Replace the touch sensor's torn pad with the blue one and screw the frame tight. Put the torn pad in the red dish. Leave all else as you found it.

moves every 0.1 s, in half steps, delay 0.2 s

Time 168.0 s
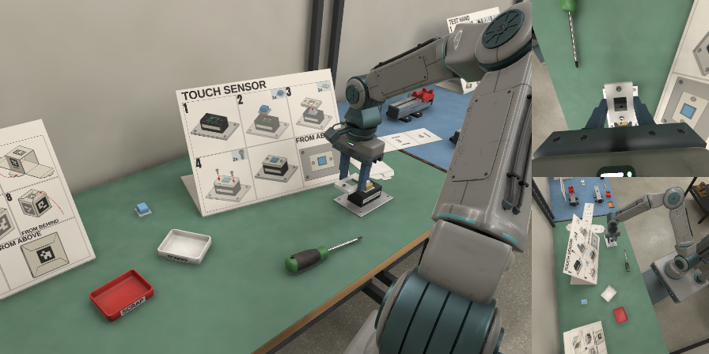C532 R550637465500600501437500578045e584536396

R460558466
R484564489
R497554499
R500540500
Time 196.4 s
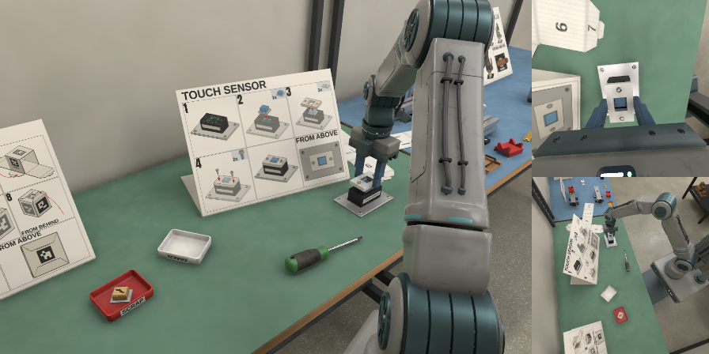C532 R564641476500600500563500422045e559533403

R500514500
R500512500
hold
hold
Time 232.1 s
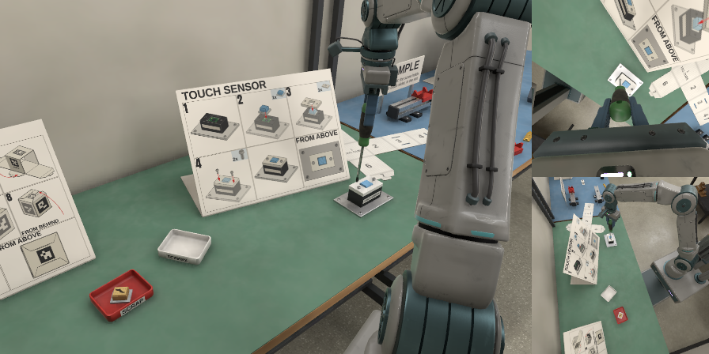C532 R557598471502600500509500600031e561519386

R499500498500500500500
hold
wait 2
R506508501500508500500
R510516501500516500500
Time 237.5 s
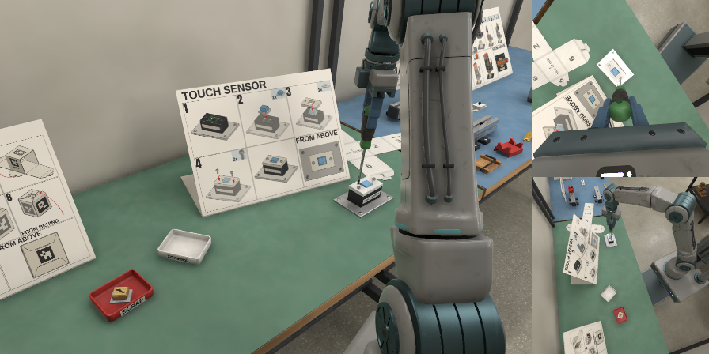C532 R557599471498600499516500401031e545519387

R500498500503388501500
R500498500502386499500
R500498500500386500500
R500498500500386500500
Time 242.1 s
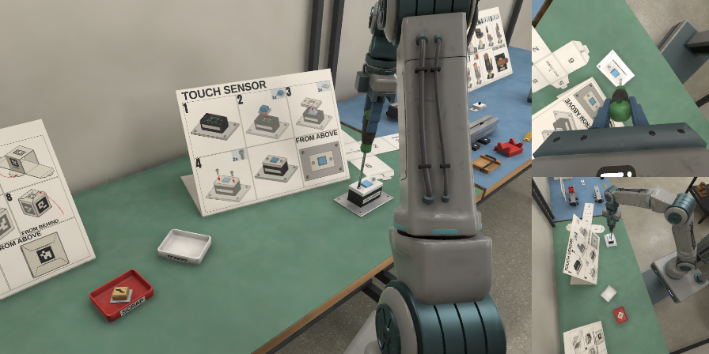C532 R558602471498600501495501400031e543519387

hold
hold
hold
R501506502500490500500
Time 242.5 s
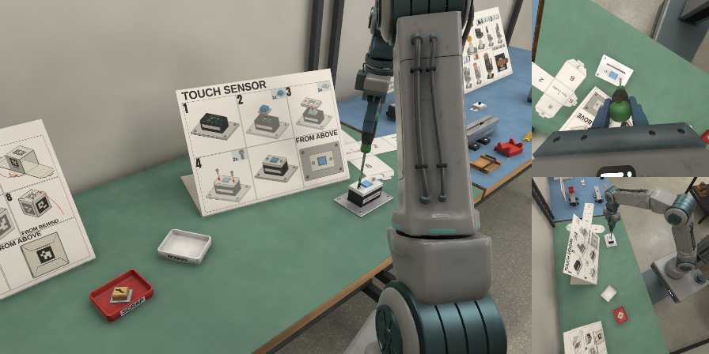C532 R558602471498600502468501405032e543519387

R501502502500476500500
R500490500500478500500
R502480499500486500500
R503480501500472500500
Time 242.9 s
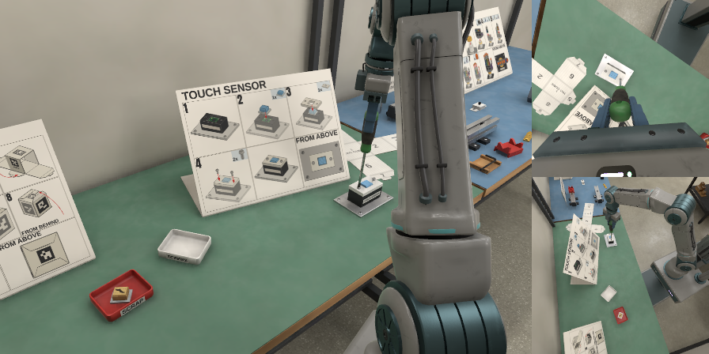C532 R558602471498600501475500403031e543519387

R505490504500448500500
R506498506500420500500
R509498506500398500500
R509496506501388502500
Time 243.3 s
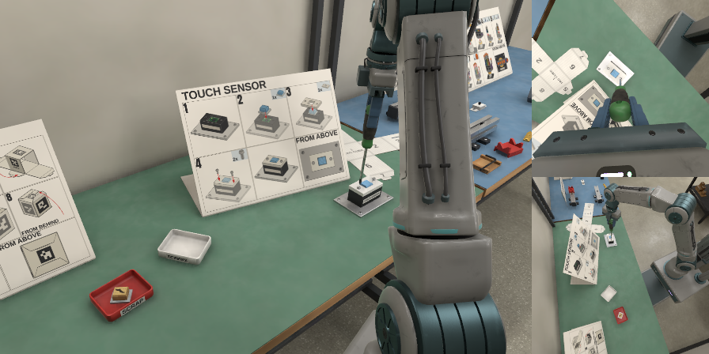C532 R558599472498600500497500400031e544519387

R511498507501386502500
R510498505500386500500
R509498506500384500500
R509498506500384500500
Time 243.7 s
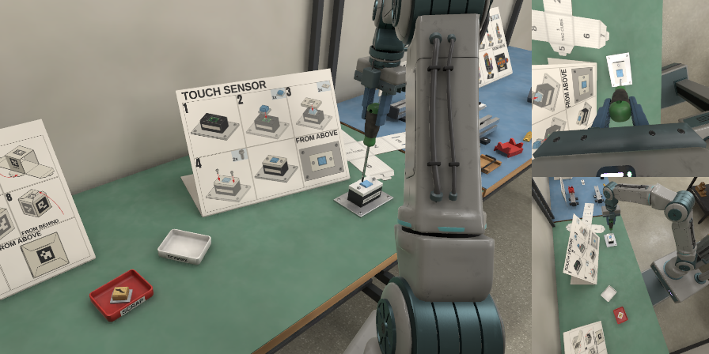C532 R560598473498600499566501425032e549520389

R510496508501386502500
R509496506501386502500e530504503
R509498506502384499500e529504501
R511498507502384499500
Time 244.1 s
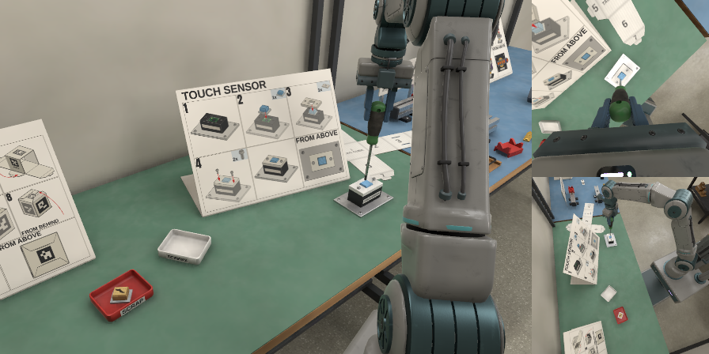C532 R562598474499600497600500497032e553521390

R509498506501384502500
R509498506501386502500
R509498506500386500500
R509496506502384499500
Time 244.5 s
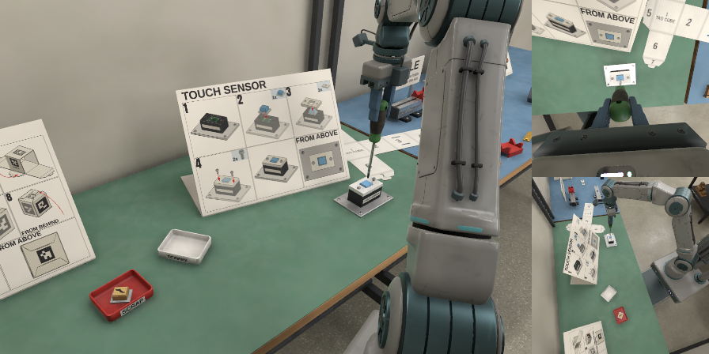C532 R564598476501600498571500571032e559522390

R509496506500384500500
R510496508501384502500
R510498508501386502500
R509498506503388501500
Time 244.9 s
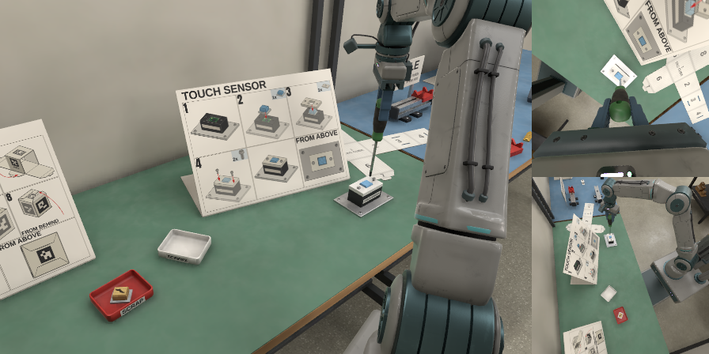C532 R566597477503600500497501600032e564523391

R508498505502396499500
R506498506500418500500
R505498504500446500500e521510503
R501500502500472500500
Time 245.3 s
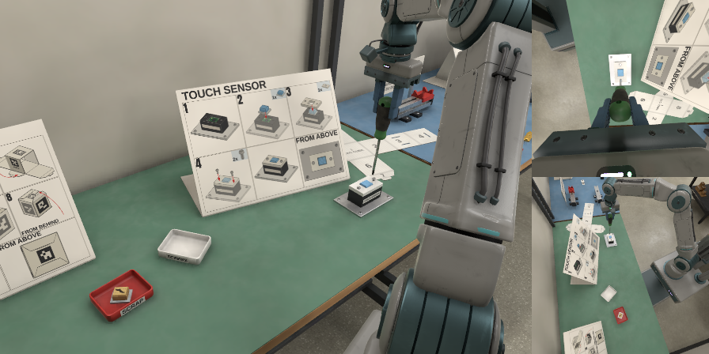C532 R568597478502600502427500569032e569524391

hold
hold
hold
hold
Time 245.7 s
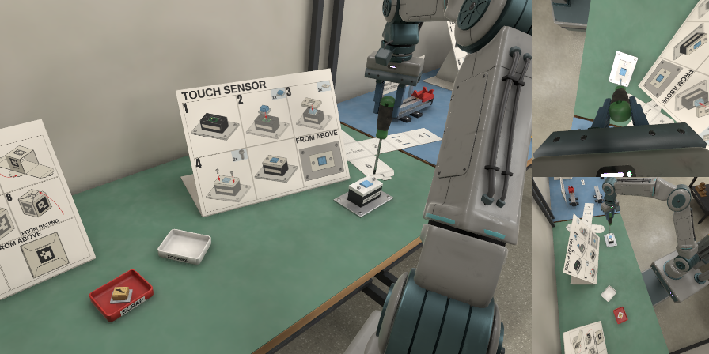C532 R569597479502600502412501548031e572526391

R502504503500496500500
R503510505500492500500
R504512507500492500500
R503510505500492500500
R502510503
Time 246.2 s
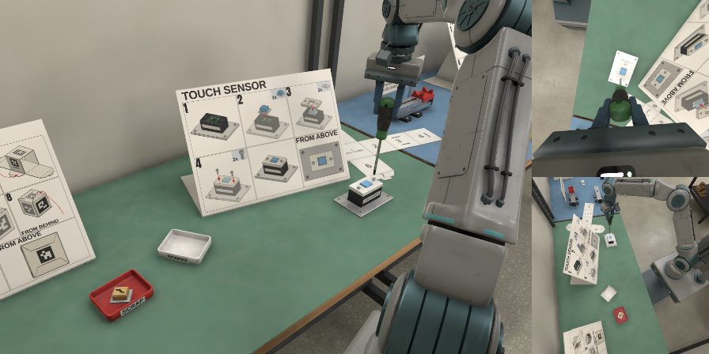C532 R569598480502600502411501546031e572526392

R501512502
R500512500
R500512500500504500500
R500508500500524500500
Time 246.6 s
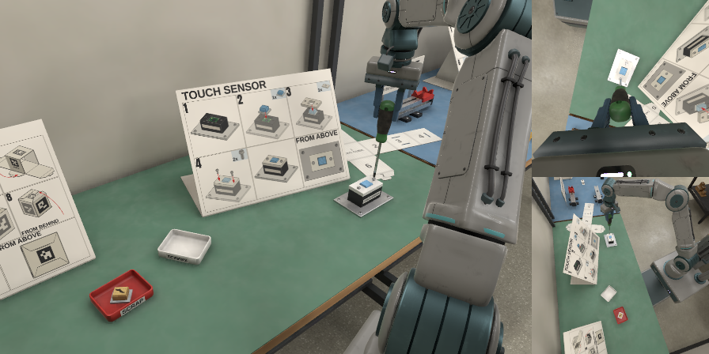C532 R569600480502600502409501543031e573527393

R500506500500552500500
R500506500500582500500
R500506500500604500500
R500506500500614500500
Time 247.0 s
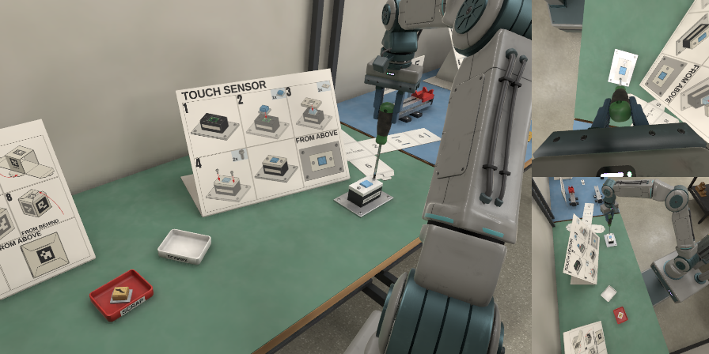C532 R569601480502600502418501557031e571527393

R498506501499616498500
R498506501499616498500
R500506500500618500500
R500506500500618500500
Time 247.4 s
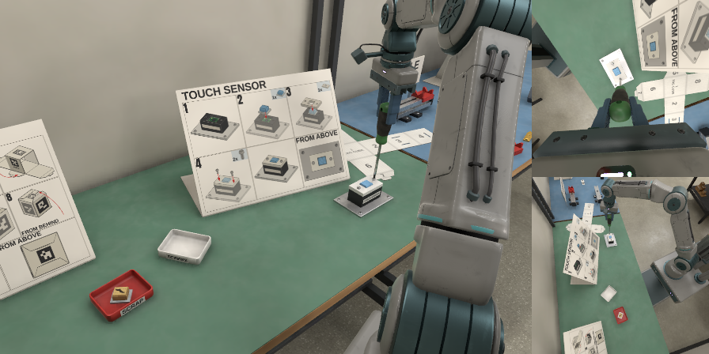C532 R569601480503600500480501598031e566526394

R500506500500618500500
R498506501497616499500
R499506498498616501500e485502507
R499506498498618501500
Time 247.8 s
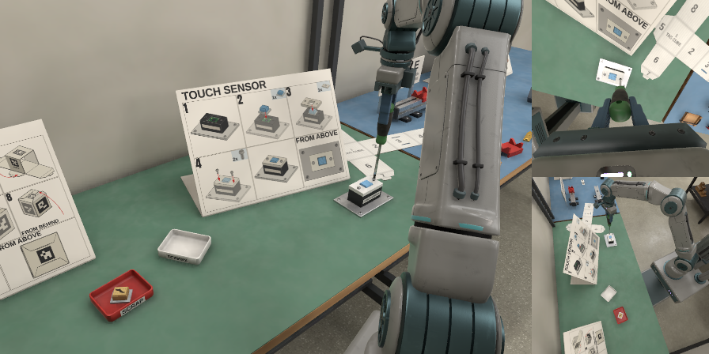C532 R569601480502600498558500582031e561526395

R497506499500618500500
R498506501497618499500
R498506501497616499500
R498506501498616501500
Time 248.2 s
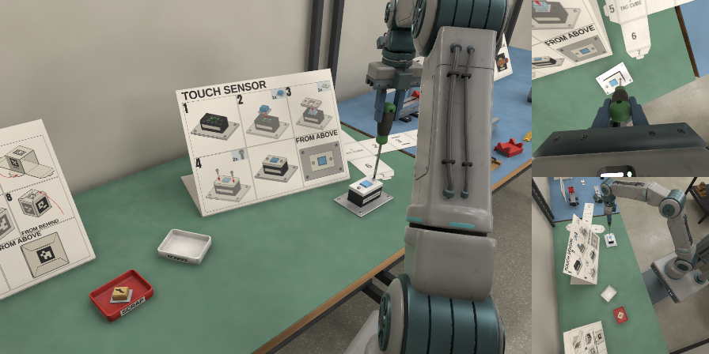C532 R570601480500600498599501514031e558526396

R497506499500616500500
R497506499500618500500
R498506501500618500500
R498506501498618501500
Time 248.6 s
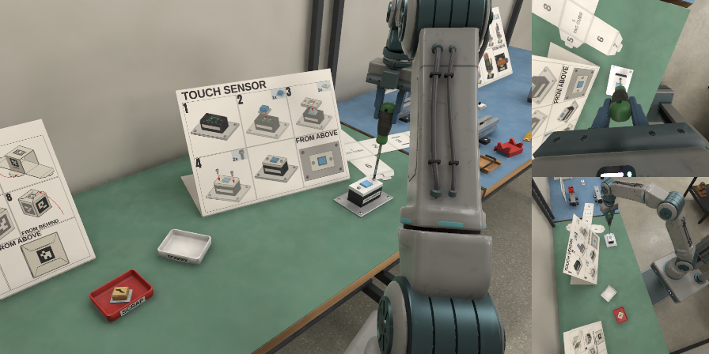C532 R569601480498600498578501438031e553526396

R498506501498618501500e482498502
R498506501500616500500
R498506501500616500500
R498506501500618500500
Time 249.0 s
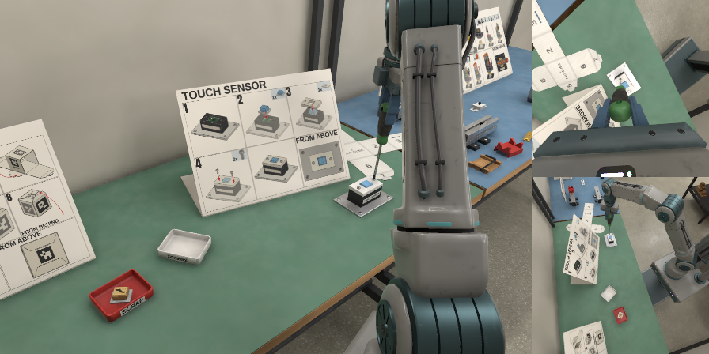C532 R569601480497600500508500400031e548526396

R498506501500618500500
R500506500500618500500
R500506500498616501500
R498506501497614499500
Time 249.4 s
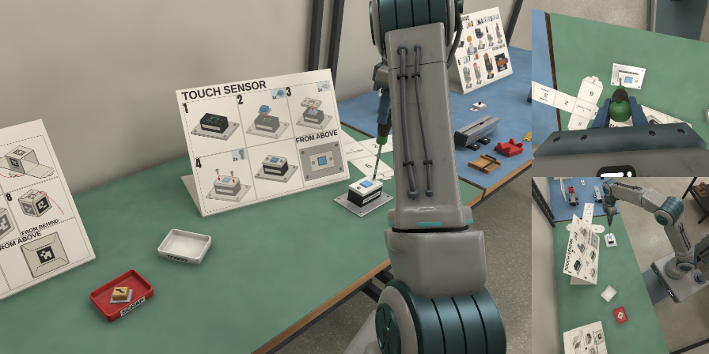C532 R569601480498600503433501426031e543526396

R498506501497606499500
R498504501499582498500
R500504500500556500500
R500504500500530500500
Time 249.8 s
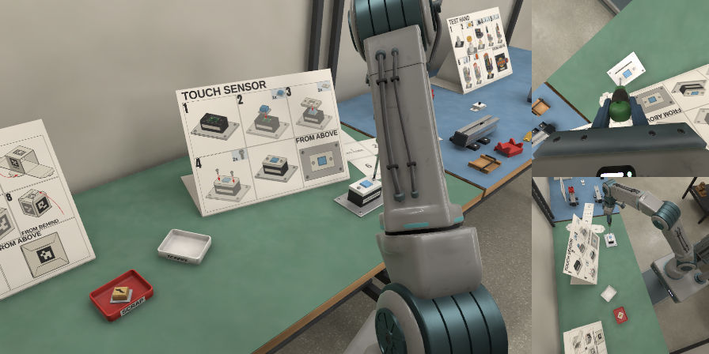C532 R569601480501600503400501495031e537528398

hold
hold
R500496500500494500500
R500488500500484500500
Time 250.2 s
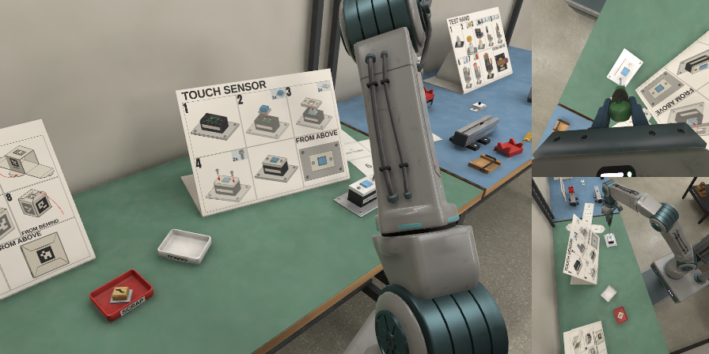C532 R569601480501600503402501521031e535529398

R499486498500464500500
R499492498500442500500
R500498500500414500500
R500498500501392502500
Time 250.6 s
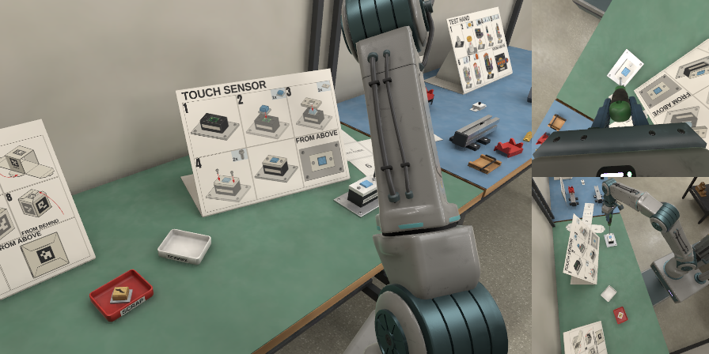C532 R569599480501600503400501509031e536528398

R499496498501382502500
R499496498501380502500
R497498499501380502500
R500498500501380502500e535496495
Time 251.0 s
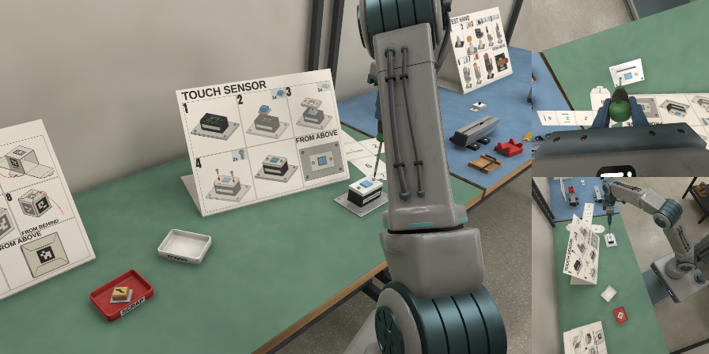C532 R569599480499600503418501443031e541526396

R501498497503380501500
R501498497502380499500
R499498498500380500500
R498498501500380500500
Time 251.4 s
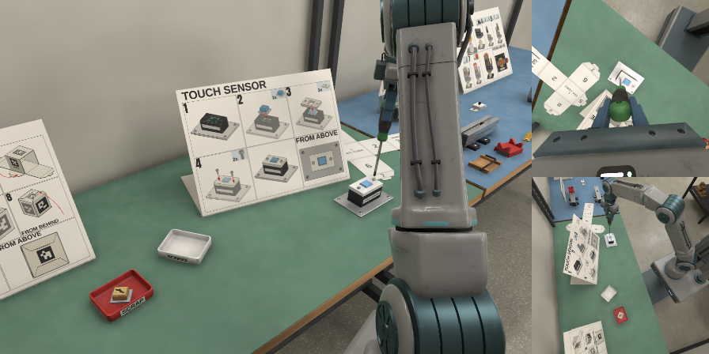C532 R569599480497600501489501401031e548525395

R502500499501380502500
R501498497500380500500
R499498498500380500500
R499498498500380500500
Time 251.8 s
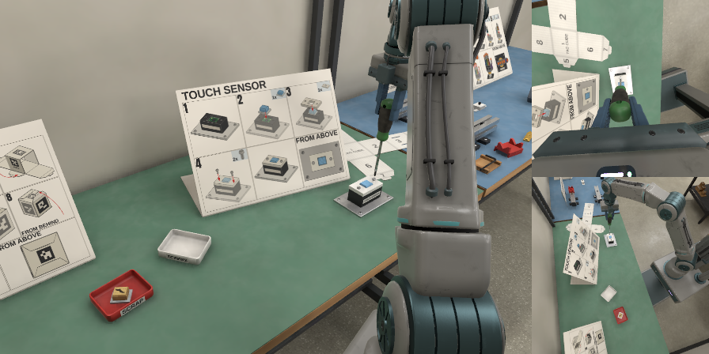C532 R569599480497600499567501426031e552525395

R502500499501380502500
R502498499501380502500
R500498500502380499500
R499498498502380499500e524498492
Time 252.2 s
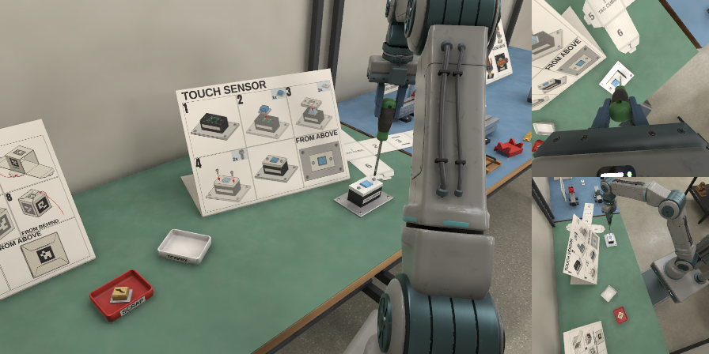C532 R569598480499600497600501501031e556525395

R499498498500380500500
R502498499501380502500
R500498500501380502500
R499498498503380501500
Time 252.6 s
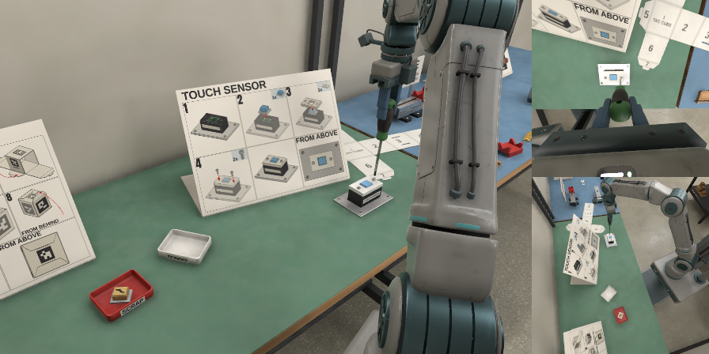C532 R569598479502600498565501576031e561525394

R499498498500380500500
R499498498500380500500
R500498500500380500500
R500498500501380502500
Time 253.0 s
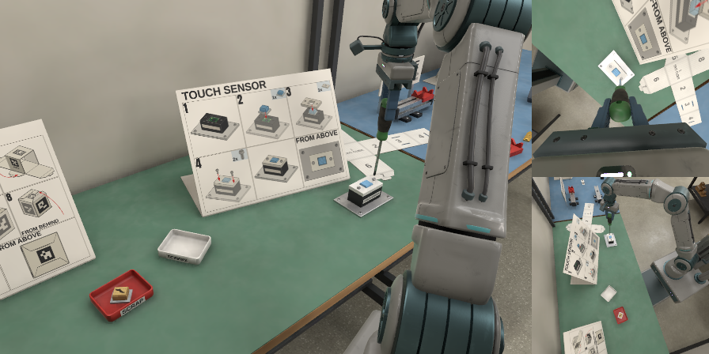C532 R569598479503600500486501599031e565525393

R500498500501382502500
R499498498501390502500
R499498498503414501500e527504495
R500498500502442499500
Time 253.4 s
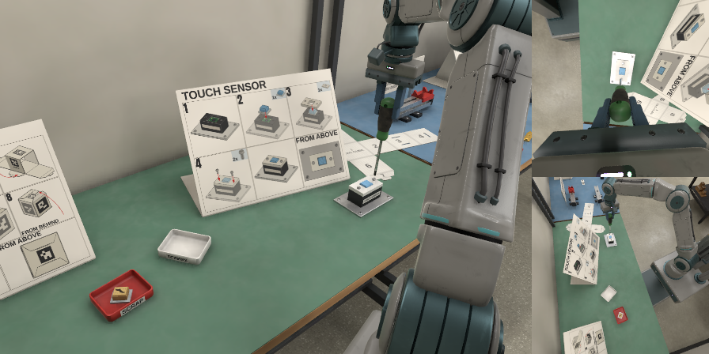C532 R569598479502600501417501555031e570525391

R502500499500470500500
hold
hold
hold
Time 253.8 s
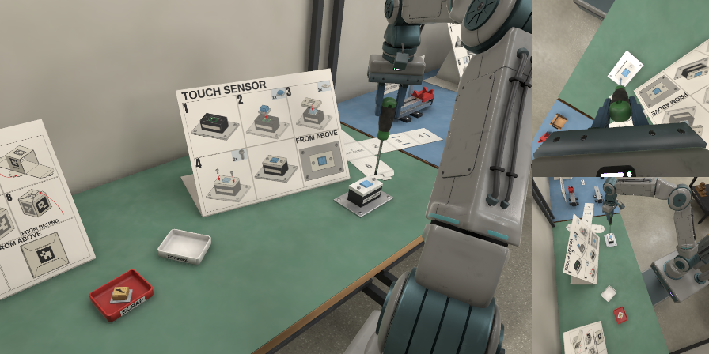C532 R569598479501600503401501513031e574526391

hold
R499506506500506500500
R499512510502512499500
R501516509
R501514502500504500500
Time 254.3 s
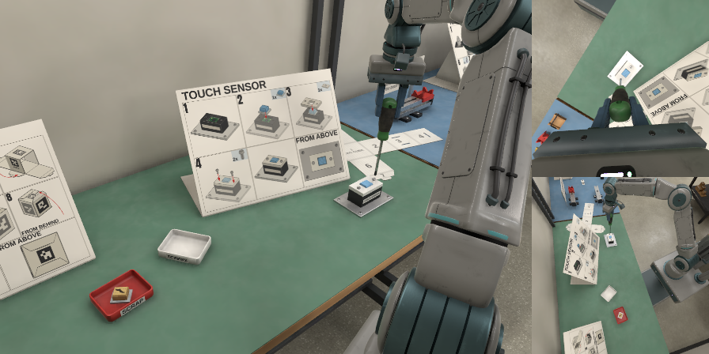C532 R569598479501600503401500513031e574526391

R502514499
R500512500500504500500
R500506500500526500500
R500506500500554500500
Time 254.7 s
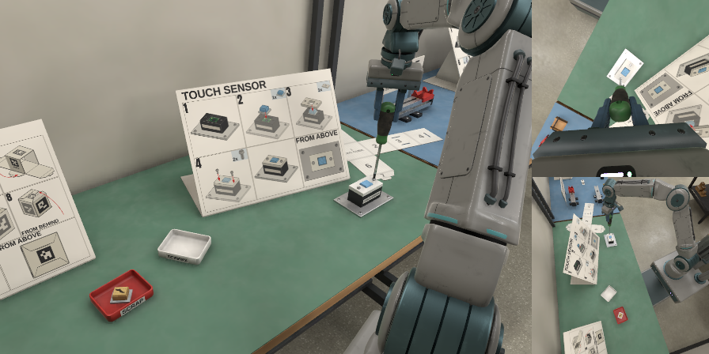C532 R569601480501600503402501518031e574527392

R500506500500586500500
R500506500499608498500
R498506501499620498500
R500506500497622499500
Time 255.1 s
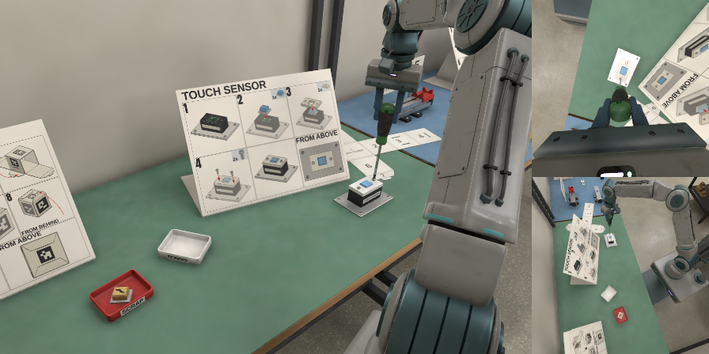C532 R570601480502600503413500550031e571526392

R500506500500622500500
R500506500500622500500
R498506501499622498500
R498506501497620499500
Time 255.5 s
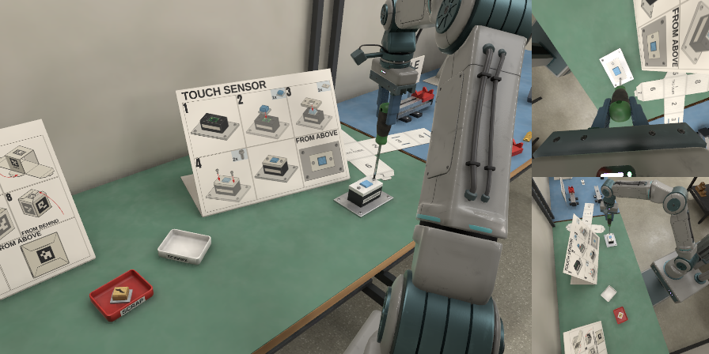C532 R570601480503600500479500598031e565526394

R500506500500620500500
R500506500500622500500
R500506500499622498500e485502507
R498506501497622499500
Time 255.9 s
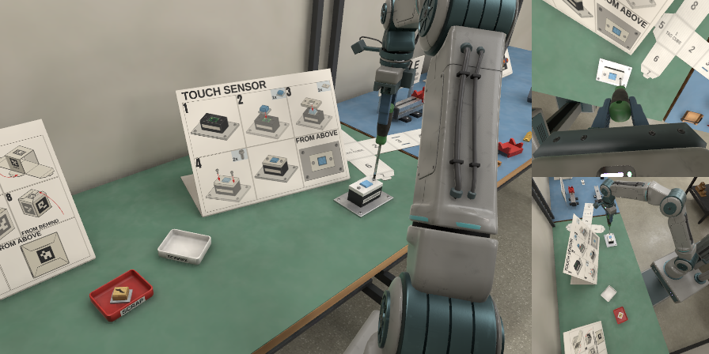C532 R570601480502600498559500581031e560526395

R500506500500622500500
R499506498500622500500
R497506499499622498500
R498506501497622499500
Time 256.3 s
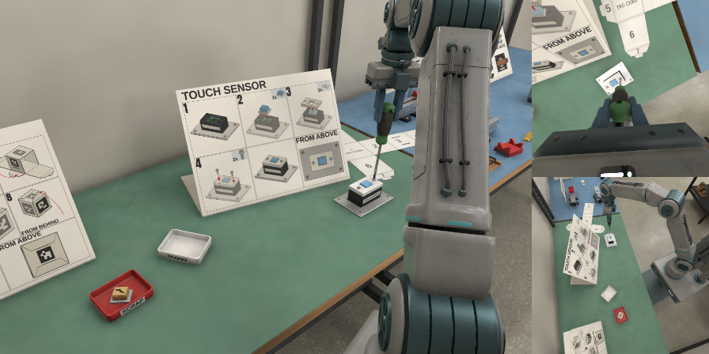C532 R570601480500600497600501508031e557526396

R498506501498622501500
R500506500498622501500
R500506500500622500500
R498506501497622499500
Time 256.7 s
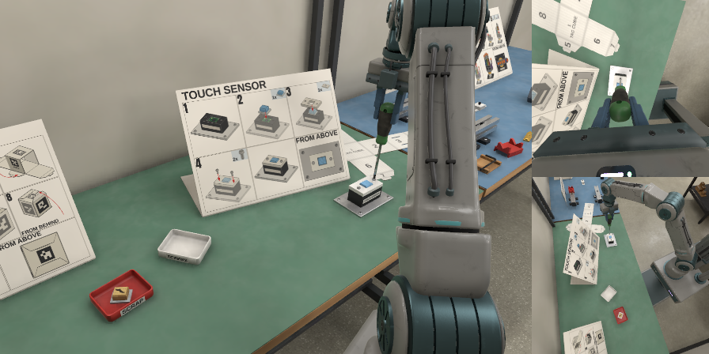C532 R569601480498600498572501430031e552526397

R498506501497622499500
R498506501499620498500
R500506500500620500500
R500506500500622500500
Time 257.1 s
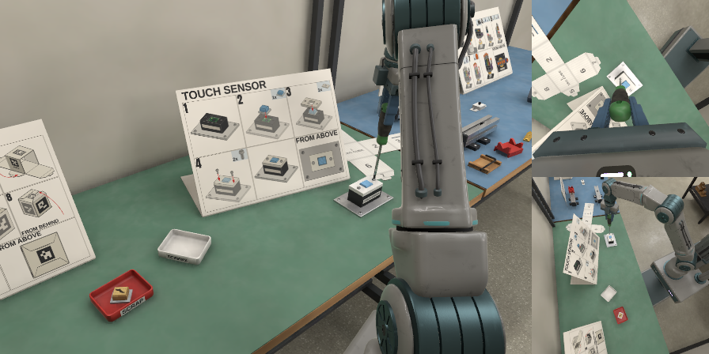C532 R569601480497600500495500400031e547526397

R500506500498622501500
R498506501497622499500e474506504
R498506501497620499500
R500506500497612499500
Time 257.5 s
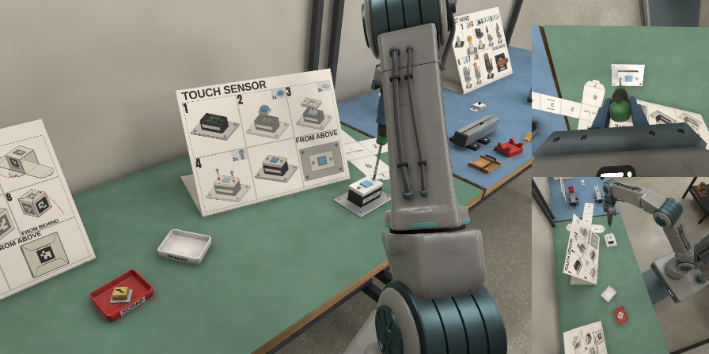C532 R569601480498600503422500438031e541527397

R500506500500588500500
R499506498499560498500
R498506501500530500500
R500506500500512500500
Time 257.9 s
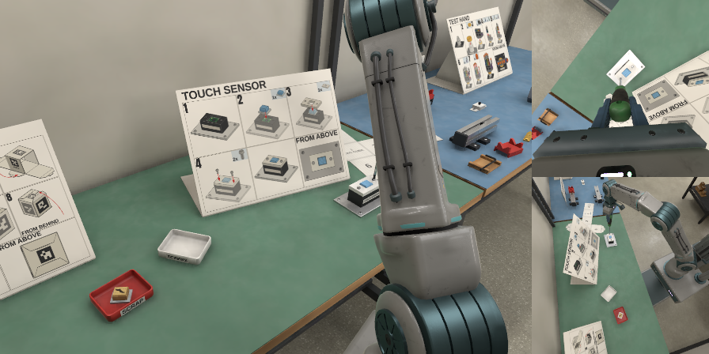C532 R569601480501600503400500508031e536528398

hold
hold
R498496501500492500500
R498488501500482500500
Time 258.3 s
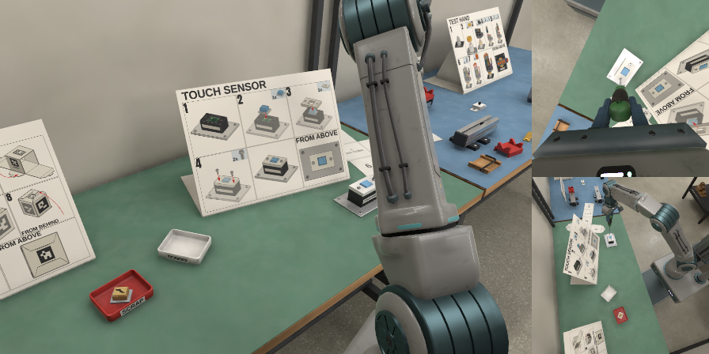C532 R569601480501600504402500522031e535528398

R498486501500464500500
R499492498500442500500
R500498500500414500500
R500498500500394500500
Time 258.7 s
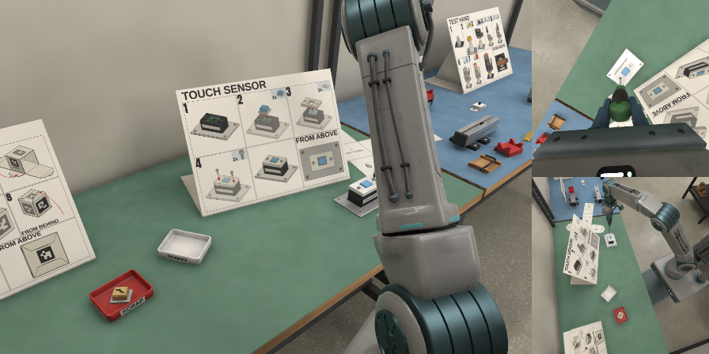C532 R569599480501600503400501509031e536528397

R499496498501384502500
R499498498501380502500
R501498497501380502500
R499498498501380502500
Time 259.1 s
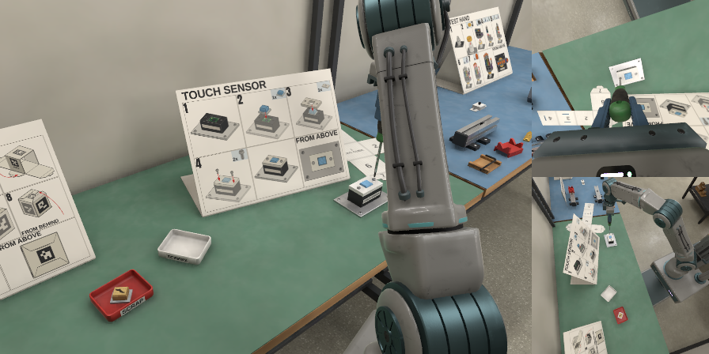C532 R569599480499600503418501443031e541526396

R499496498501380502500
R500498500502380499500
R502498499502380499500
R499498498500380500500
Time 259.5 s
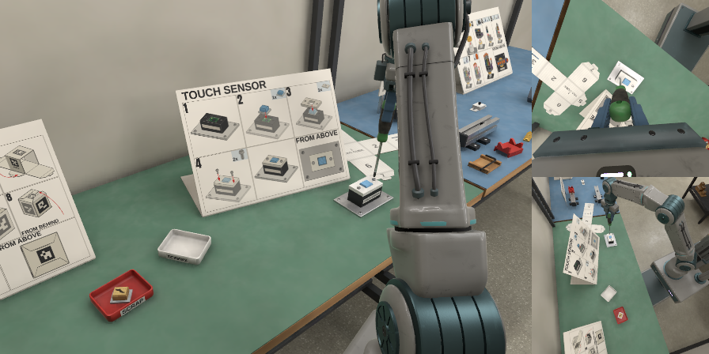C532 R569599480496600501488500401031e547525396

R499498498501380502500
R499500498501380502500
R501498497500380500500
R502498499500380500500
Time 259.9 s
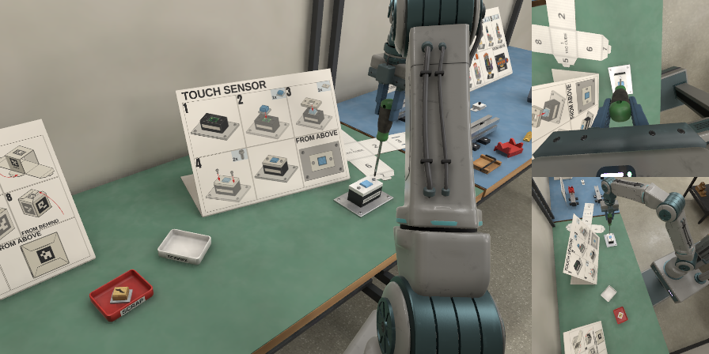C532 R569599480497600498567501426031e551525396

R500498500500380500500
R500498500501380502500e526498493
R499498498503380501500
R501498497503380501500
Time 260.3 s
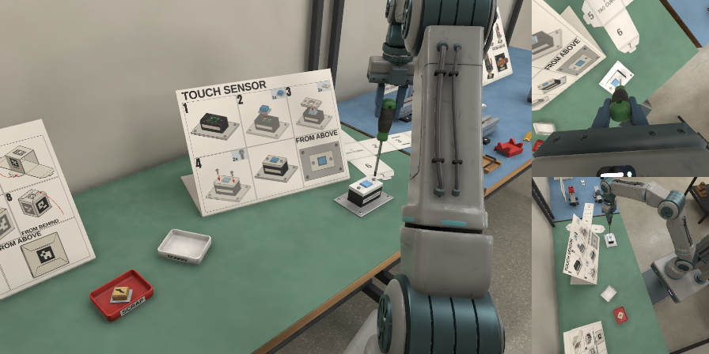C532 R569599480500600496600501501031e555526396

R499498498500380500500
R500498500500380500500
R500500500500380500500
R502498499501380502500
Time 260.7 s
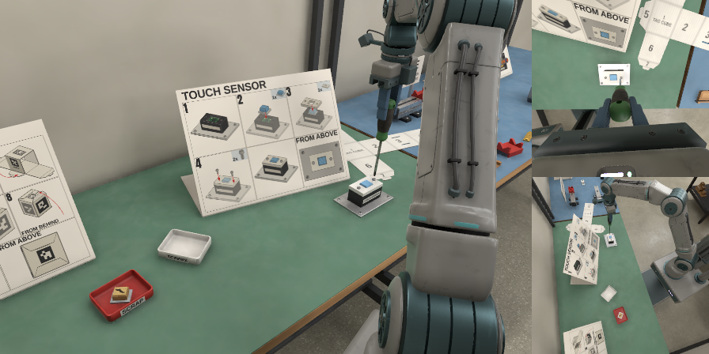C532 R569598479502600498565501576031e560525394

R499498498501380502500
R500498500503380501500
R499498498502380499500
R499496498502380499500
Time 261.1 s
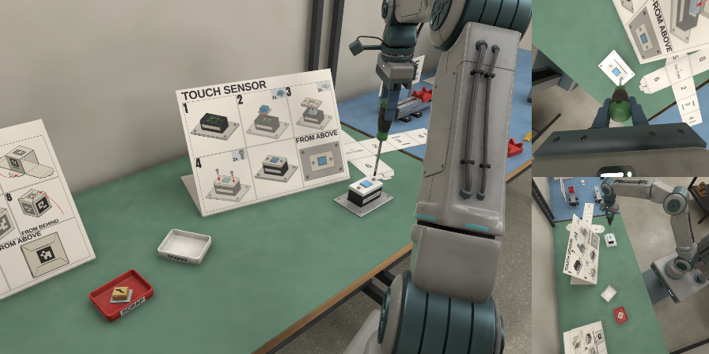C532 R569598479503600500486501599031e564524393

R499498498500382500500e534506493
R500498500501390502500
R502500499501414502500
R500498500500442500500
